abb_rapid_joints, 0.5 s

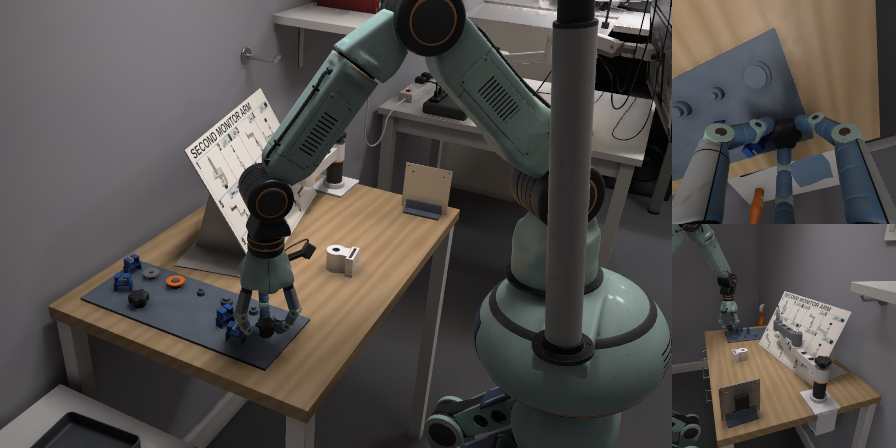R joints -38 30 107 -11 36 -82, 354 297 831, 0 0 -100, -62 79 0, 29, tips 0 -21 145, 20 10 146, -21 12 145. Torso joints 225. Base. Camera -130 1076 1529, 37 -80 -48, -90 -44 5
MoveAbsJ [-38.0,29.7,107.1,-10.5,35.9,-82.0], vmax, fine, tool0;
g_MoveTo 29.0;
Set_thumb [0.0,-20.7,145.2];
Set_index [20.1,10.1,145.5];
Set_middle [-20.9,12.3,145.5];
Set_torso [225.0];
Set_base [0.0,0.0,0.0];

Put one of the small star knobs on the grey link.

MoveAbsJ [-26.4,20.5,112.5,-7.0,38.6,-101.5], vmax, fine, tool0;
g_MoveTo 14.4;
Set_thumb [0.0,3.2,132.3];
Set_index [-12.8,-4.9,123.5];
Set_middle [10.5,-5.6,124.0];
